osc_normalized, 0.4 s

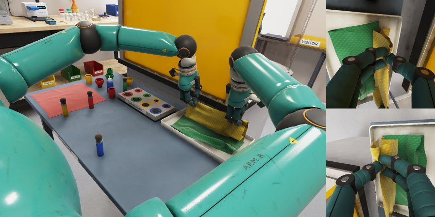R 704 -100 104, 36 0 -93, -93 1 -36, 0, tips 0 -5 145, 12 7 147, -12 9 145. L 682 78 100, 36 -1 -93, 93 0 36, 0, tips 0 16 144, 12 3 145, -12 2 145. Base. Camera 84 -307 470, 65 57 -50, 69 -72 7

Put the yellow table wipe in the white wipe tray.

[-0.107, 0.001, -0.089, -0.003, 0.040, -0.001, 1.00, 0.000, 0.000, 0.000, 0.000, 0.000, 0.000, 0.000, 0.000, 0.000, -0.089, -0.002, -0.094, -0.003, 0.032, 0.000, 1.00, 0.000, 0.000, 0.000, 0.000, 0.000, 0.000, 0.000, 0.000, 0.000, 0.000, 0.000, 0.000]
